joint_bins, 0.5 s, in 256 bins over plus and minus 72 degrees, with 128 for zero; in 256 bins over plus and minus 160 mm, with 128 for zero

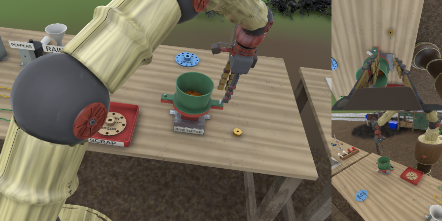R joints 39 34 23 65 8 57 49, 608 -427 202, 8 8 -99, -100 5 -8, 46. Torso joints 287. Camera -123 -202 829, 71 -3 -71, 1 -100 5

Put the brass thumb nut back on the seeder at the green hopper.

136 159 119 103 129 143 114 89 128
